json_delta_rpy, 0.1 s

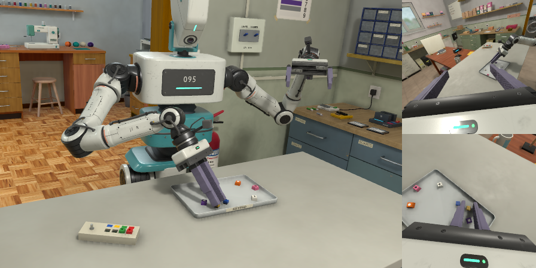R 567 -72 29, 51 37 -78, 59 -81 0, 24. L 358 361 308, 76 -58 -30, -62 -78 -6, 128. Base. Camera 1401 -536 518, -86 41 -30, 41 91 7

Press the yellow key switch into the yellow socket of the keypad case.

{}
